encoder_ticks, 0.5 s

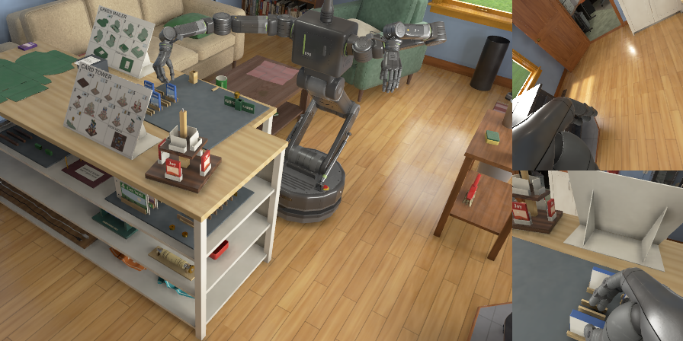R joints 93 57 -92 37 131 -61 -22, 613 -514 120, 1 45 -89, 100 -1 0, 25, tips 14 27 124, 23 66 125, 7 67 125, -10 40 66, -21 39 59. L joints 61 124 -25 135 98 -78 56, 276 428 293, 0 0 -100, -86 -51 0, 96, tips 15 12 123, 21 -106 124, 4 -106 125, -13 -107 122, -28 -104 102. Torso joints 234. Base. Camera 2153 959 1183, -68 -41 -60, -56 83 7
3110,2700,998,2464,3540,1354,1794,25,14,27,124,23,66,125,7,67,125,-10,40,66,-21,39,59,2738,3460,1760,3582,3161,1165,2686,96,15,12,123,21,-106,124,4,-106,125,-13,-107,122,-28,-104,102,234,0,0,2048

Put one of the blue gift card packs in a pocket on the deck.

3063,2693,1019,2450,3555,1375,1765,25,15,26,124,23,66,126,7,67,125,-10,40,66,-21,39,59,2738,3460,1760,3582,3161,1165,2686,96,15,12,123,21,-106,124,4,-106,125,-13,-107,122,-28,-104,102,234,0,0,2048
